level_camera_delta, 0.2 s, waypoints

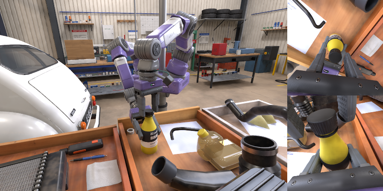R 15 349 519, 34 45 -83, -93 0 -38, 66. L 13 252 525, 0 100 0, -82 0 -58, 50. Camera 443, -1 34 94, 100 2 0

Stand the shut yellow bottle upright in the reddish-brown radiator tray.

R500501499500500500492 L502473500500500500500
